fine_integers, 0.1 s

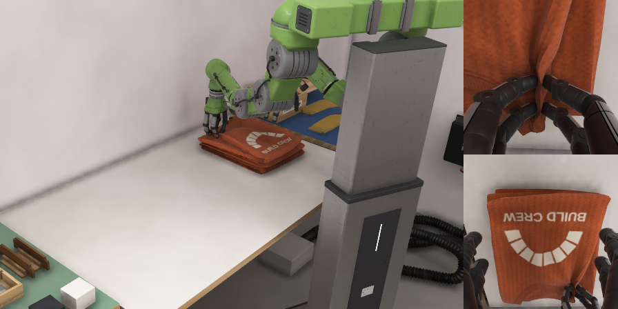R 454 -42 994, 5 2 -100, -41 91 0, 126, tips 18 -74 146, 18 74 147, -18 74 146, -18 -74 147. L 627 143 864, 0 0 -100, -42 91 -1, 1, tips 19 7 148, 18 -10 147, -18 -10 148, -18 7 148. Base. Camera -1181 1076 1776, 78 -44 -44, -46 -88 6
45372,-4164,99404,-6562,30228,99,12610,1813,-7422,14648,1842,7397,14679,-1842,7376,14634,-1842,-7378,14686,62692,14271,86374,-6699,30661,-85,91,1879,717,14772,1842,-974,14750,-1842,-990,14800,-1842,700,14827,0,0,0

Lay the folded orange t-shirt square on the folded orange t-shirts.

45405,-4144,99393,-6563,30231,93,12610,1814,-7480,14681,1842,7384,14685,-1842,7344,14716,-1842,-7354,14692,62672,14301,86270,-6706,30675,-68,0,1866,-2832,12305,1842,3613,11178,-1842,3687,11128,-1842,-3976,10958,-1,1,-2
